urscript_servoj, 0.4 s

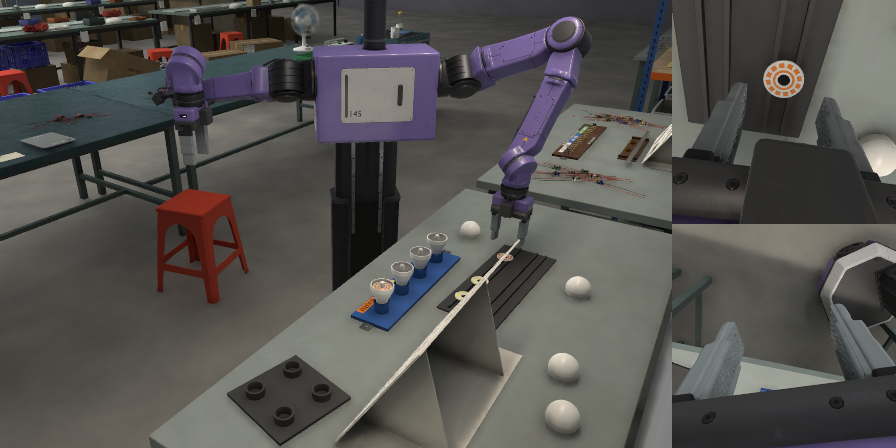R joints 119 111 82 126 -28 -146 -2, 310 -470 327, 0 0 -100, -97 24 0, 75. L joints 136 50 -1 129 -88 -38 27, 337 330 74, 0 0 -100, -68 -74 0, 62. Torso joints 836. Base. Camera 1653 -230 770, -90 7 -43, 8 100 -1
servoj([2.0766, 1.9459, 1.4395, 2.2026, -0.4974, -2.5450, -0.0292]) # right
rq_move(52) # right
servoj([2.3777, 0.8646, -0.0218, 2.2447, -1.5367, -0.6607, 0.4629]) # left
rq_move(87) # left
set_torso([0.836])
set_base([0.000, 0.000, 0.0000])

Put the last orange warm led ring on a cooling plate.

servoj([2.0762, 1.9470, 1.4408, 2.2045, -0.4963, -2.5457, -0.0280]) # right
servoj([2.1761, 0.8565, 0.0707, 2.1594, -1.6755, -0.6209, 0.5632]) # left
rq_move(114) # left
set_base([0.000, 0.000, -0.0003])
